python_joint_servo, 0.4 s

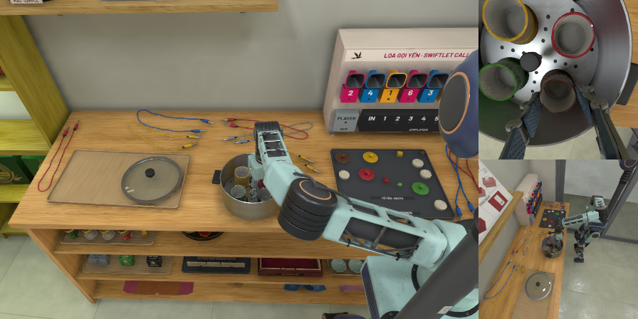R joints -90 71 -69 92 70 69 -16, 391 408 74, 1 0 -100, 37 -93 0, 55. Torso joints 403. Base. Camera -319 443 1006, 68 4 -73, 3 -100 -3
arm.servo_j([-1.573, 1.238, -1.207, 1.601, 1.226, 1.210, -0.285])
arm.gripper.move(0.055)
torso.move(0.403)
base.move(0.000, 0.000, 0.000)

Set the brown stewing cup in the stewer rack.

arm.servo_j([-1.574, 1.240, -1.206, 1.603, 1.228, 1.207, -0.286])
arm.gripper.move(0.065)
